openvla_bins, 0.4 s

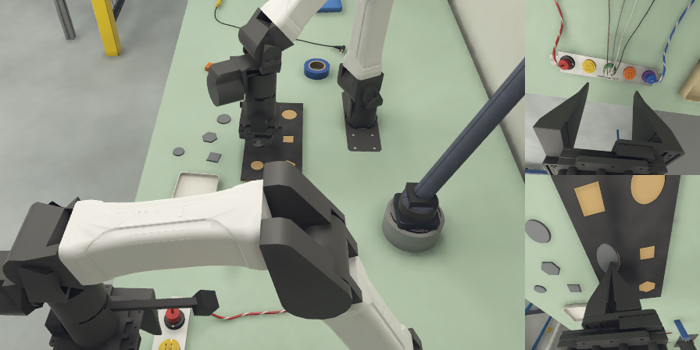R -1 -82 1079, -1 72 70, 100 6 -5, 0. L -144 235 664, 6 68 73, -6 73 -68, 75. Camera 748, -1 -69 -73

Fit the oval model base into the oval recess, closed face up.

127 108 106 127 127 129 155 128 128 128 128 128 128 255
